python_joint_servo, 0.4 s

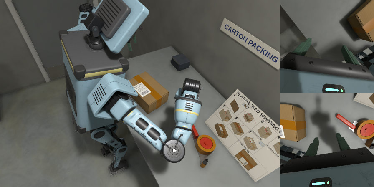R joints 57 65 -33 123 85 -102 17, 383 -324 219, 12 15 -98, 52 -85 -7, 56. L joints 113 75 -97 127 94 -80 8, 372 309 228, 15 -15 -98, -70 -71 0, 96. Torso joints 505. Base. Camera -143 -773 1066, 31 57 -76, 89 -46 2
right.servo_j([0.992, 1.132, -0.568, 2.144, 1.477, -1.775, 0.296])
right.gripper.move(0.056)
left.servo_j([1.965, 1.300, -1.685, 2.218, 1.640, -1.401, 0.139])
left.gripper.move(0.096)
torso.move(0.505)
base.move(0.000, 0.000, 0.000)

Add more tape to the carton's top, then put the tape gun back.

right.servo_j([1.020, 1.120, -0.570, 2.199, 1.472, -1.787, 0.109])
left.servo_j([1.962, 1.300, -1.687, 2.217, 1.639, -1.398, 0.139])
torso.move(0.506)
